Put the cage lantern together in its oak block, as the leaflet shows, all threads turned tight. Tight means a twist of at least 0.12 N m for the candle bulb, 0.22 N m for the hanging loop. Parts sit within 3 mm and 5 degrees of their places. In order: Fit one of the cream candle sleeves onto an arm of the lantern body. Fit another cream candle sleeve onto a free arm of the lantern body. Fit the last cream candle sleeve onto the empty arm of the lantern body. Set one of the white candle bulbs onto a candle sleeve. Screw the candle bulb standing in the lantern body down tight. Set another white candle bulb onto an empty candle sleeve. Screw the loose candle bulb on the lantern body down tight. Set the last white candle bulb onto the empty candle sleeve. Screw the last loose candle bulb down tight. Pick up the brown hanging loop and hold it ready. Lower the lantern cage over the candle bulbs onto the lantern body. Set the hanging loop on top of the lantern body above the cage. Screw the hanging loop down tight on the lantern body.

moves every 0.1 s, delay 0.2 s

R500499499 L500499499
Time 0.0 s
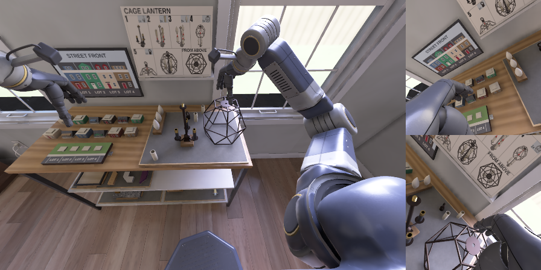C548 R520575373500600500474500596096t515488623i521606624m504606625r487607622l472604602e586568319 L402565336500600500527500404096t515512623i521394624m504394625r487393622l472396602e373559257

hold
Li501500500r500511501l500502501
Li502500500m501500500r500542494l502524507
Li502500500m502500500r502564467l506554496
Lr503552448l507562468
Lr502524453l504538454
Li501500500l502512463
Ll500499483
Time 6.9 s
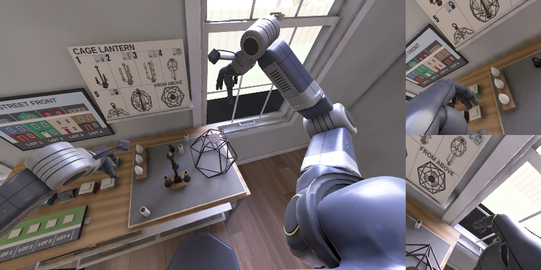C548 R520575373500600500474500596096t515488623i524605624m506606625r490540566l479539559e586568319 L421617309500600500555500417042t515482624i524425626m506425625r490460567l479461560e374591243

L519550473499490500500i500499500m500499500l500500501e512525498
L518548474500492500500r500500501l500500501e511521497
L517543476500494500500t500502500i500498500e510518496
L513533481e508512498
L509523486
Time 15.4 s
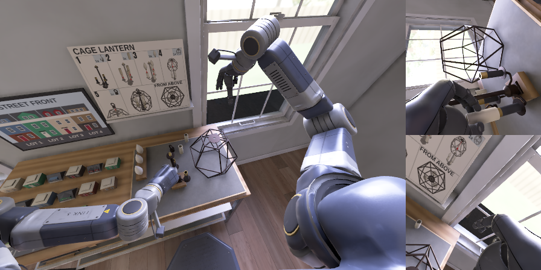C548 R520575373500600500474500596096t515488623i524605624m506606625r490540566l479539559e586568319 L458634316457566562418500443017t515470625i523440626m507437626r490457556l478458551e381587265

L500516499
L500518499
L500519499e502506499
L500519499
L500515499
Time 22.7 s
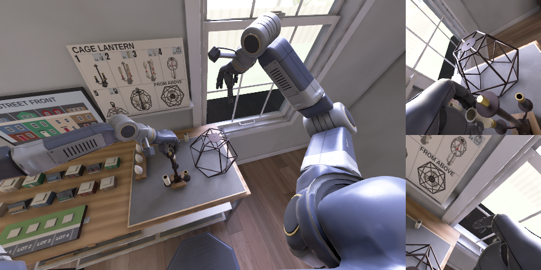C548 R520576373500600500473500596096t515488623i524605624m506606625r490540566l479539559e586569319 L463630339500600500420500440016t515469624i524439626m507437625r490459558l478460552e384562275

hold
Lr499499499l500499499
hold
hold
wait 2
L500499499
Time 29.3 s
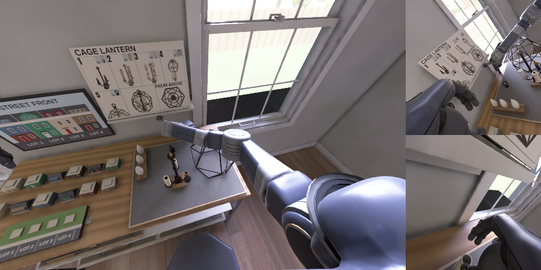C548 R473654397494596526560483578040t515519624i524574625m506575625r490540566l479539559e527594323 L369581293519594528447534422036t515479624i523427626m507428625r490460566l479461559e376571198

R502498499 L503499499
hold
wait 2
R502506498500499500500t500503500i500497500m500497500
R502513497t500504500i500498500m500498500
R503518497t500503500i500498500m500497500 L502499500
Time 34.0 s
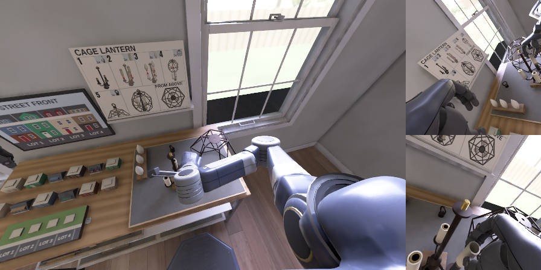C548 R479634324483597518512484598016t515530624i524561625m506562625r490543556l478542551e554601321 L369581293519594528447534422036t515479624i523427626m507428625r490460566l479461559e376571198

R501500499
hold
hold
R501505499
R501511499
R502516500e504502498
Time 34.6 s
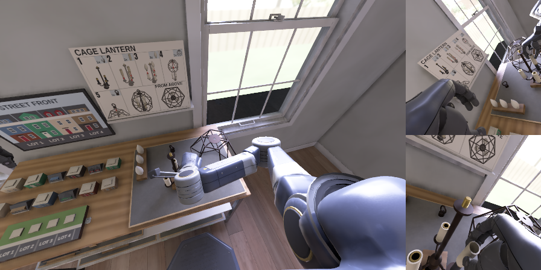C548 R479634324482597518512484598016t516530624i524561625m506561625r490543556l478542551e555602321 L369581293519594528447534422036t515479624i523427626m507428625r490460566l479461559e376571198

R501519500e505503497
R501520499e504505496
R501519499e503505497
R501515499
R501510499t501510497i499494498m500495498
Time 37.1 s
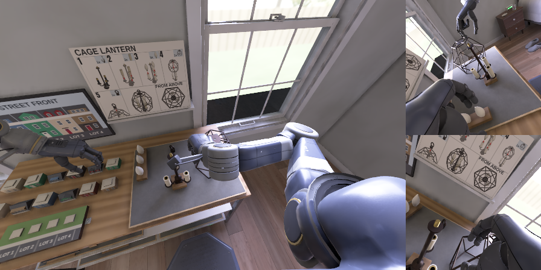C548 R496605326480597516465478591036t515521624i523572625m506572625r490540566l479539559e588587313 L398622320505599485402501480048t515485624i523422626m507422625r490460566l479461559e372573250

R548486510505479499500e539533418 L528537524496523510500
R550490511505478499500e527521423 L528537525497520509500
R553493511505477499500 L526533523499516507500
R556496511505476500500 L520526517500509504500
R557499510506476501500 L514519512500504502500
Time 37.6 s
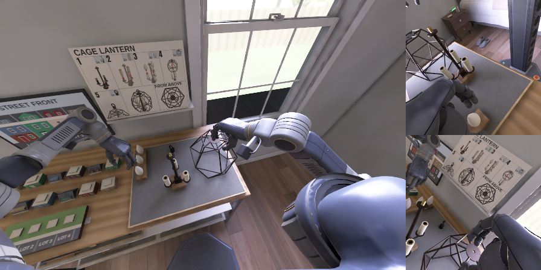C548 R523598332476596516432471567036t515521624i523572625m506572625r490540566l479539559e607602272 L412642334480596480404484521048t515485624i523422626m507422625r490460566l479461559e389577280

R557501510505479501500 L507510505
R553504509504484501500
R540509506502490500500e501500497
R524511503501495499500e501499498
R511507501
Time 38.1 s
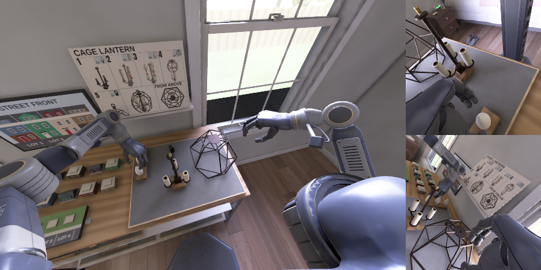C548 R549599337468594515416465541036t515521624i523572625m506572625r490540566l479539559e606606262 L416648337477595480405483525048t515485624i523422626m507422625r490460566l479461559e394579284

hold
hold
hold
hold
hold
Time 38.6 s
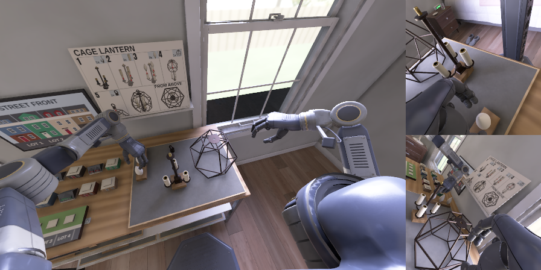C548 R554601338468594514414465538036t515521624i523572625m506572625r490540566l479539559e606606262 L416647337478595480405483524048t515485624i523422626m507422625r490460566l479461559e394579284

R498499498 L498500499
hold
hold
L500499498
hold
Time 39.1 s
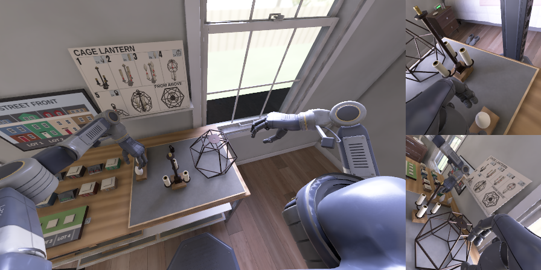C548 R554601338469594514414465538036t515521624i523572625m506572625r490540566l479539559e606606262 L415647337478595480405483524048t515485624i523422626m507422625r490460566l479461559e394579284

L500501498t500499500
L501510498501500500500t500494500i500503500m500502500
L501520498t500498500m500503500
L500527498t500495500
L500529498i500504500m500503500
L500524499t500489500i500512500m500511500e510509505
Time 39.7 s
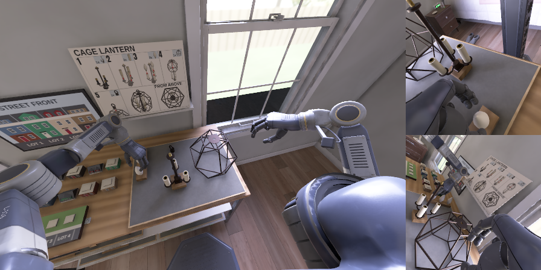C548 R554601338469594514414465538036t515521624i523572625m506572625r490540566l479539559e606606262 L415657337478596481405483524041t515480624i523424626m507424625r490460566l479461559e395583284

L500517499t500490500i500512500m500511500
L500508499t500490500i500508500m500511500
L500503498t500498499i500502499m500500499
Lt500491498i499503499m499501499r500500499l500500499
Lt501485496i499505498m499503498r500500497l501500497
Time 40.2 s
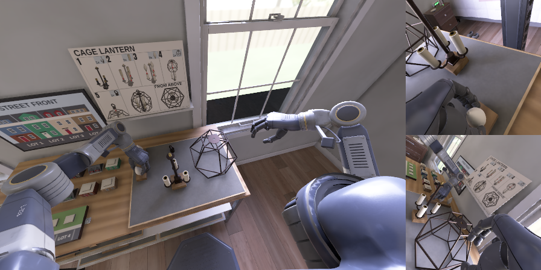C548 R553601338468594514414465538036t515521624i523572625m506572625r490540566l479539559e605606262 L416663337478596481405482524029t515477625i524433626m507433626r490460566l479461559e398586285

Lt501484496i499506498
Lt501484496i499508498m500506498r500500497l501499497
L500498498r500500497l501499497
L500486498
L499470499r500500497l500500498
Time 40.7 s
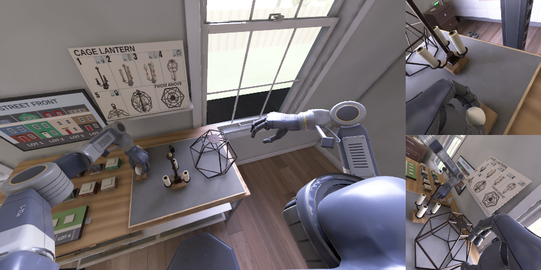C548 R554601338469594514414465538036t515521624i523572625m506572625r490540566l479539559e606606262 L416662337478596481405482524027t516475624i524433626m506432625r490460561l479460555e398586285

L500452499500501500500e488477498
L503438499500503500500r500499497l500500498e489469500
L506433499500505500500e493466502
L509433499499506499500e499467505
L515434501499508499500r500499498l500499499e506470508
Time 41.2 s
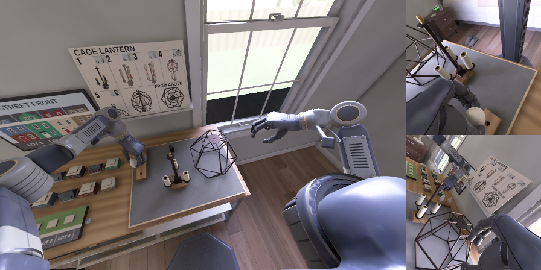C548 R554601338469594514414465538036t515521624i523572625m506572625r490540566l479539559e606606262 L417636337477596483406482528027t515475624i524433626m506432625r490459558l479460552e392573283

Re500499501 L522437502499509500500e512471512
L532442503499508500500e519473516
L541448504499508500500t500485496r499499499l500499499e526476519
L550458505500509500500e533479522
L557468506500509500500e540484523
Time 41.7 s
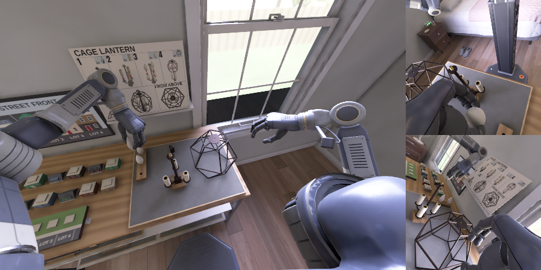C548 R554602338469594514414465538036t515521624i523572625m506572625r490540566l479539559e606606262 L434601339474596486412483544027t515475624i524433626m506432625r490458556l478459551e399558290

L562478505499508500500e545490522
L564488503499508500500e548494520
L563501499500509500500e546500517
L558513493500509499500e538507512
L545529485500508499500e522514508
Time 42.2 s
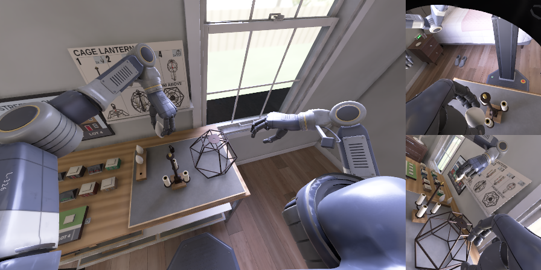C548 R553602338469594514414465538036t515521624i523572625m506572625r490540566l479539559e605606262 L465594341472595489420483557027t515475624i524433626m506432625r489457556l478458551e422552300

L531541478500507500500
L515551472500506500500
L503555469500505499500
L497550471500503499500e480527494
L495541476500502499500t502485497e484520494
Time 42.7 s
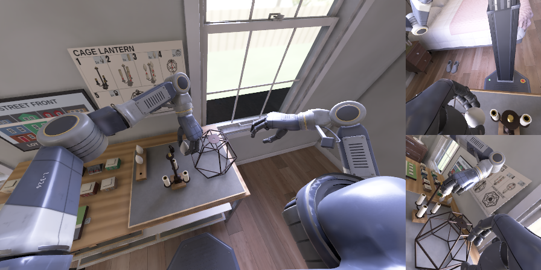C548 R553601338469594514414465538036t515521624i523572625m506572625r490540566l479539559e605606262 L480620328471595492428484568027t515475624i524433626m506432625r489457556l478458551e423565302

L497527486e490513495
L499516495
L499507499
hold
hold
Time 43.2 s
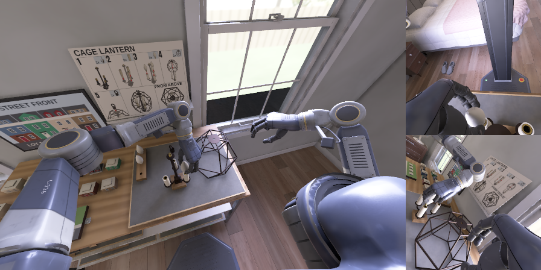C548 R553602338468594514414465538036t515521624i523572625m506572625r490540566l479539559e605606262 L479631324471595492429484569027t515475625i524433626m506432625r489457556l478458551e419572300

hold
hold
hold
L499500499501500500500
L499502500502500500500
L498502499
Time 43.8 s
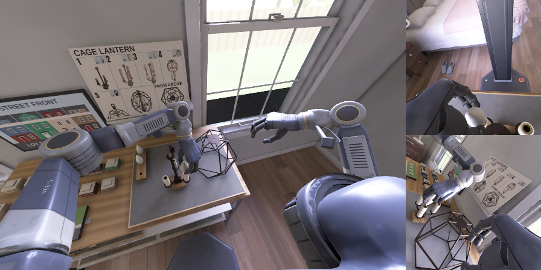C548 R553601338469594514414465538036t515521624i523572625m506572625r490540566l479539559e605606262 L478631324471596493429484569027t515475625i524433626m506432625r489457556l478458551e419572300

L499502499
L499504499
L499505498
L499505498
L500504499
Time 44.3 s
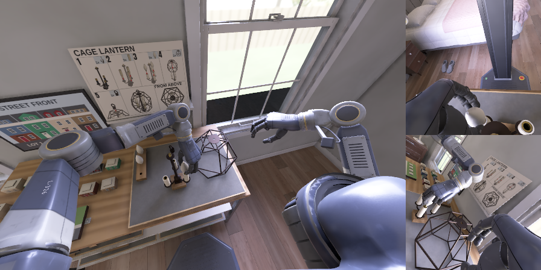C548 R553601338469594514414465538036t515521624i523572625m506572625r490540566l479539559e605606262 L478633324471596494429483568027t515475625i524433626m506432625r489457556l478458551e418573300

L500503499
hold
L499500499
hold
L499500499500502500500t501482495i498511497m500507498
L499500498500513500500t502476492i498514496m500510497
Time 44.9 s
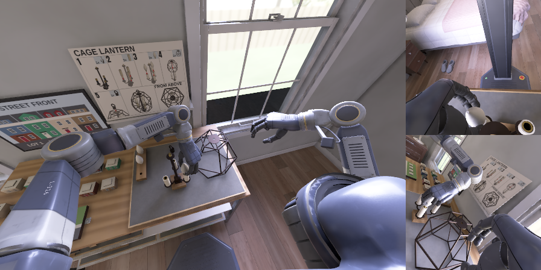C548 R553601338469594514414465538036t515521624i523572625m506572625r490540566l479539559e605606262 L478634324471596494429483568027t516475625i524433626m506432625r489457556l478458551e419573300

L499501497500527500500t502475492e520495507
L499501496500540500500
L499501495500549500500e527492507
L498502494500553500500e524490506
L497502494500554500500e520483505
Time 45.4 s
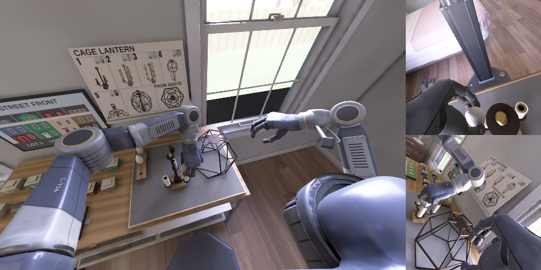C548 R553602338468594514414465538036t515521624i523572625m506572625r490540566l479539559e605606262 L478635323474596513486483597026t516474624i524433626m506432625r489457556l478458551e428571302

L496502495500554500500e516479504
L496502497500554500500e507480501
L495502498500554501500e502484500
L495502498499552501500e496488499
L496502498499545500500e492488498
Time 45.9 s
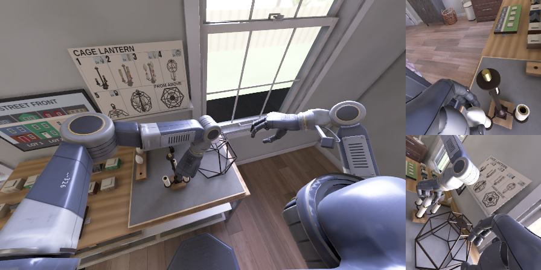C548 R553601338468594514414465538036t515521624i523572625m506572625r490540566l479539559e605606262 L478635323494595530568482571026t516474624i524433626m506432625r489457556l478458551e433560304

L496502498499535500500t500481495i498510497m500507498
L497501499500520501500t500494498i499504499m500502499
L498501498500508501500t500501500i500499500m500499500
Lt500501500i500497500m500497500
Lt499502500i500496500m500496500
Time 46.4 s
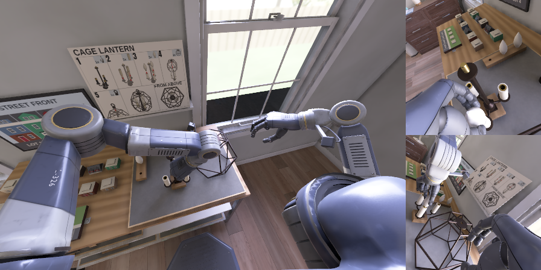C548 R553601338469594514414465538036t515521624i523572625m506572625r490540566l479539559e605606262 L478634323509596528595483527029t517476624i524433626m506432625r489457556l478458551e430556303

L499501498t499503500i500496500m500495500
Lt499504500i500495500r500500503l500501504
Lt498504500r500501504l500501503
Lt499501500r500502507l501502506
L499500499500492499500r500501504l500500503
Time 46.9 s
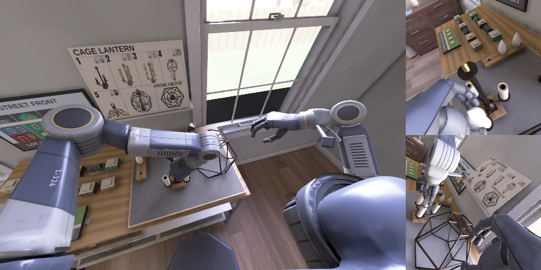C548 R553601338469594514414465538036t515521624i523572625m506572625r490540566l479539559e606606262 L478635323509596528595483526040t516481625i524426626m506427625r490458558l478459553e431556303

L500500499500479498500r500499504l500499503
L501500498500466498500r500500502l500500502e507510502
L502500498501454498500m500499501r500500502l501500502
L502499499501448497500e502514501
L502500499502446497500r500500501l501500501
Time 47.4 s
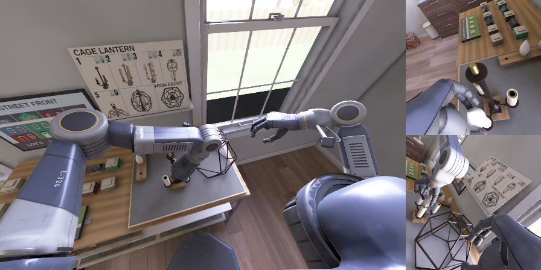C548 R553601338469594514414465538036t515521624i523572625m506572625r490540566l479539559e605606262 L478635323497595530571481568040t515481625i524426626m506426625r490459564l478460558e432561303

L501500499502446498500r500501501e489510498
L501500500503446498500l500501501
L501499501504446498500r500501501e479509495
L501499501503446499500e477507494
L501500501503446500500
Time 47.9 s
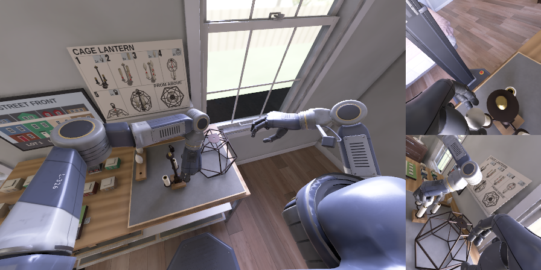C548 R553602338468594514414465538036t515521624i523572625m506572625r490540566l479539559e605606262 L478636323473595517469475592040t515481625i524426626m506425626r490460566l478461559e425567302

L501500501503446500500l501500500e471503490
L500499501504446501500
L499499501503446502500e469494486
L499499501502446502500
L498499502502446502500e475486487
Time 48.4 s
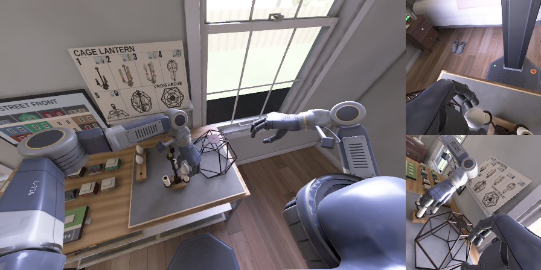C548 R553602338468594514414465538036t515521624i523572625m506572625r490540566l479539559e605606262 L479636323467594492409471530040t515481625i524426626m506425626r490460566l479461559e410567296

L498500501502446502500
L497500501501447503500e487478491
L497499500500451502500t500494500i500506500m500506500
L498499500500459502500e497479496
L499500500500472501500i500506500m500506500
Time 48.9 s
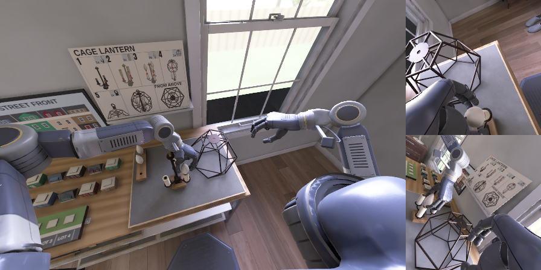C548 R553602338468594514414465538036t515521624i523572625m506572625r490540566l479539559e605606262 L478635324483593468426467441038t516480625i524427626m506426626r490460566l479461559e400557291

L499500499500487501500t499495500i500505500m500501499
L499500498500503500500t501492498i499504499m500505498r500500499
L500500498500518500500t502483496i499507498m500509497r500500497l500500497e503507503
L501500498499532500500t502482495i499508498m499510497
L502499497500544500500t501484496i499508498r500500497l501500497
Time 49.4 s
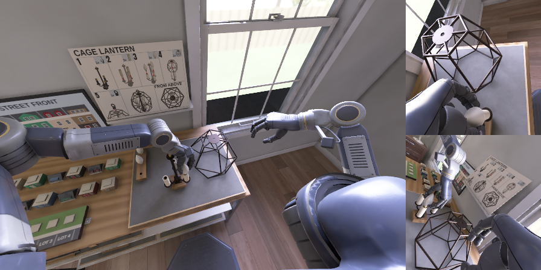C548 R553602338468594514414465538036t515521624i523572625m506572625r490540566l479539559e605606262 L478636324486593466435466432029t516475625i524432626m506430625r490460565l479461559e401555291

L502499496500550500500t500483495i499509498m500510497r500500497l501499498e514518510
L502499496500553500500l501499498e519514512
L502499495500553500500t500482495r500500497l500500498e521512512
L501499494500553500500l500500498e521508511
L500499494500553500500t501480495i498509498r500499497l500500498e523505511
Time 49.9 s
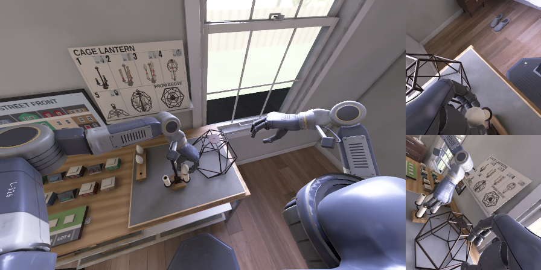C548 R553601338469594514414465538036t515521624i523572625m506572625r490540566l479539559e606606262 L479635323464593493408465519028t515475624i524433625m507431625r490460560l479460554e408563296

L499499495500553500500t502478493i498510497m499511496l500499498e521503509
L498499495500553500500t502477493r500499498l500499498e520501508
L498499495500553500500r500499498e519499507
L497499496499553500500t501478493l500499499e517495506
L496499497500553500500r500499499e514494505
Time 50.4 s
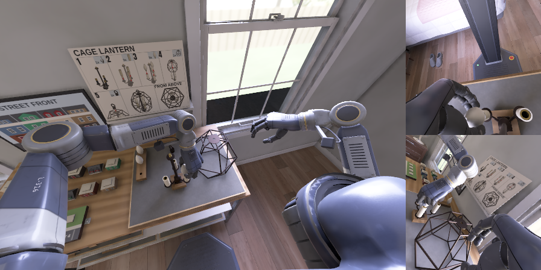C548 R553601338469594514414465538036t515521624i523572625m506572625r490540566l479539559e605606262 L478636323475593527466466588028t516475624i523433625m506432625r490459557l478459552e419565300

L496499497500553500500e509495503
L495499497500552500500e507492502
L495499498500552500500i499511497r499498499e501490500
L495499499500553500500e498491499
L496499500500549500500e495491498
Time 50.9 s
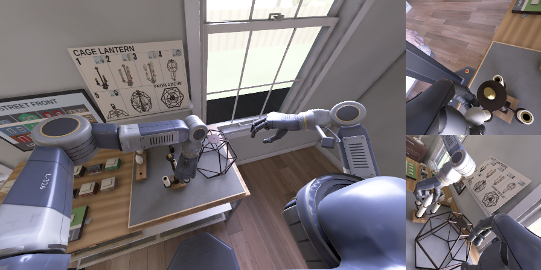C548 R553601338468594514414465538036t515521624i523572625m506572625r490540566l479539559e605606262 L478635323509593536555466576027t516475624i524433625m506431625r490457556l478458551e422560301

L497499500500540500500e495493498
L498499500500528500500t500487497i499506498m500506498
L498499499500514500500t500499500i500501500m500501500
Lt500501500i500499500m500499500
Lt500502500i500497500m500497500
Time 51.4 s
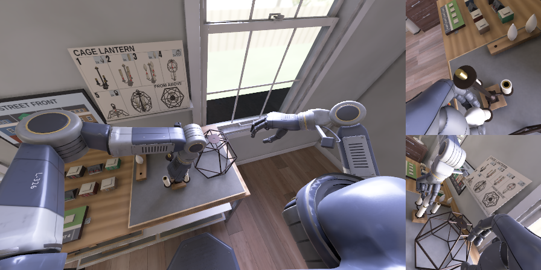C548 R553601338469594514414465538036t515521624i523572625m506572625r490540566l479539559e605606262 L477636323526593526586466537029t516476624i524432625m506431626r489457556l478458551e419558300

Lt500503500i500496500m500496500
Lt499504500i500495500m500495500r500501502l500500501
Lm500497500r500502505l501502503
Lr500501504l501502506
L500500499500491500500m501500500r500502506l500501503
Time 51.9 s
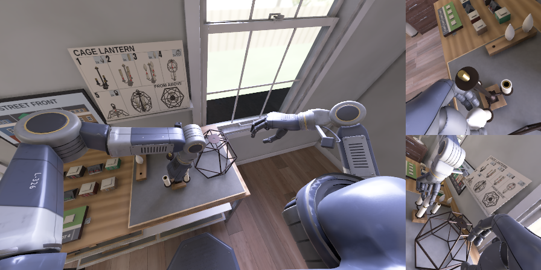C548 R553601338468594514414465538036t515521624i523572625m506572625r490540566l479539559e605606262 L477635323526593526586466537039t516481625i524427625m506426626r490458558l478459552e419557300

L502500499500477500500r500501505l500500502
L503499498500464500500r500501504l500500502e508507503
L503499498500454500500
L503500498500448500500r500500502e506509502
L503500498501447500500l501500501
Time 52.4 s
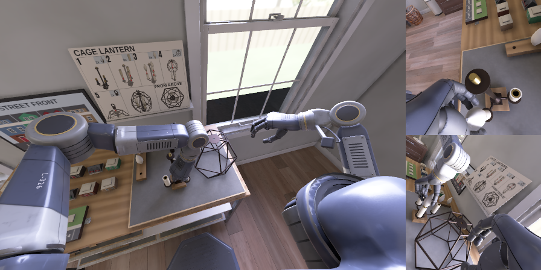C548 R553602338468594514414465538036t515521624i523572625m506572625r490540566l479539559e605606262 L478636323510593535558466574040t515481625i524426625m507426626r490460565l478460557e422561301

L502499499501447500500t500499500l501500501e498507500
L502499500500447500500
L502499501500447500500l500500501e490504497
L502500501501448500500l500501501
L501500502501448500500e483504494
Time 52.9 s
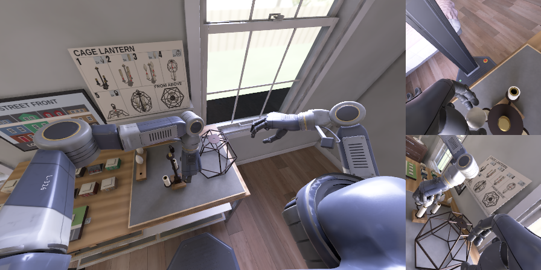C548 R553601338469594514414465538036t515521624i523572625m506572625r490540566l479539559e605606262 L479635323475593527469466589040t515481625i524426625m507426626r490460566l478460559e420564301

L501499501500447500500
L500499502500447500500e479497491
L499500502501447500500
L498500502501448500500e478493489
L498500502500448500500
